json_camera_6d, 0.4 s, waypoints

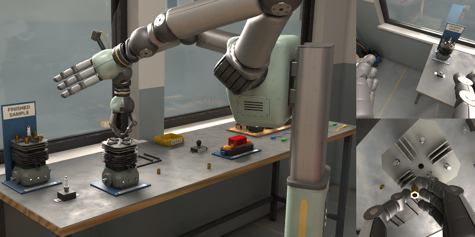R -215 55 1857, -2 98 22, -98 2 -18, 12, tips 0 -16 145, 23 9 145, 0 14 147, -23 10 145. L -266 -99 1313, -78 39 48, 44 -19 88, 126, tips 0 76 145, 23 -74 147, 0 -74 147, -23 -74 147. Base. Camera 661, 1 -98 -22
{"right": {"position": [-0.215, 0.055, 1.857], "rotation": [0.175, 0.218, -0.960, -0.984, 0.020, -0.175], "gripper": 0.012, "thumb": [0.000, -0.016, 0.145], "index": [0.023, 0.009, 0.145], "middle": [0.000, 0.014, 0.147], "ring": [-0.023, 0.010, 0.145]}, "left": {"position": [-0.266, -0.099, 1.313], "rotation": [-0.436, -0.900, 0.024, 0.442, -0.190, 0.877], "gripper": 0.126, "thumb": [0.000, 0.076, 0.145], "index": [0.023, -0.074, 0.147], "middle": [0.000, -0.074, 0.147], "ring": [-0.023, -0.074, 0.147]}, "base": [0.000, 0.000, 0.000]}

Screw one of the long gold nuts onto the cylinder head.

{"right": {"position": [-0.214, 0.055, 1.857], "rotation": [0.885, 0.121, -0.450, -0.466, 0.185, -0.865], "gripper": 0.019, "thumb": [0.000, -0.019, 0.144], "index": [0.023, 0.013, 0.145], "middle": [0.000, 0.018, 0.147], "ring": [-0.023, 0.014, 0.145]}, "left": {"position": [-0.265, -0.099, 1.313], "rotation": [-0.435, -0.900, 0.023, 0.442, -0.191, 0.877], "gripper": 0.126, "thumb": [0.000, 0.076, 0.145], "index": [0.023, -0.074, 0.147], "middle": [0.000, -0.074, 0.147], "ring": [-0.023, -0.074, 0.147]}, "base": [0.000, 0.000, 0.000]}
